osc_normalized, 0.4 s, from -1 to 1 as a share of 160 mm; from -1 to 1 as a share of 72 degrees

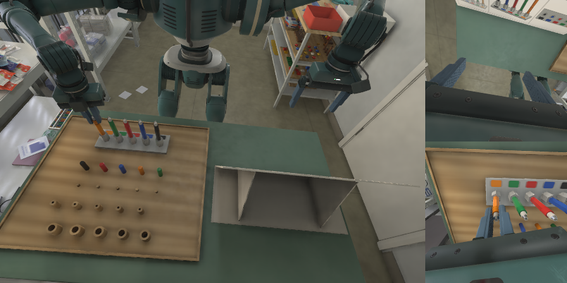R 438 -259 928, -1 0 -100, -27 96 0, 13. L 393 396 1043, 0 0 -100, 0 -100 0, 110. Base. Camera 842 98 1420, -60 3 -80, -7 99 9

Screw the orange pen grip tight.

[-0.001, 0.005, -0.002, -0.009, -0.001, -0.663, 1.00, 0.000, 0.000, 0.000, 0.000, 0.000, 0.000, -1.00, 0.000, 0.000, 0.000]
